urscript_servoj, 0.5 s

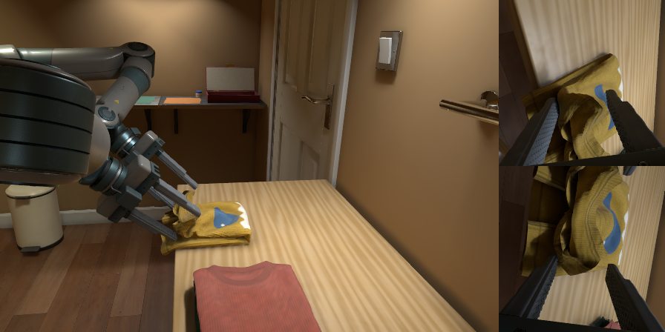R joints 96 29 -117 135 -153 78 27, 587 -64 836, 72 19 -67, 68 0 73, 64. L joints 96 30 -116 136 28 -79 26, 586 76 837, 72 -17 -67, 68 0 73, 64. Torso joints 592. Base. Camera 598 -762 1215, 17 93 -34, 99 -17 3
servoj([1.6823, 0.5082, -2.0361, 2.3539, -2.6644, 1.3568, 0.4671]) # right
rq_move(127) # right
servoj([1.6712, 0.5319, -2.0224, 2.3664, 0.4803, -1.3844, 0.4497]) # left
rq_move(127) # left
set_torso([0.592])
set_base([0.000, 0.000, 0.0000])

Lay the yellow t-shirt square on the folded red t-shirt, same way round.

servoj([1.7269, 0.5196, -2.0146, 2.4098, -2.6119, 1.3844, 0.4733]) # right
rq_move(77) # right
servoj([1.7139, 0.5453, -1.9985, 2.4234, 0.5339, -1.4132, 0.4544]) # left
rq_move(75) # left
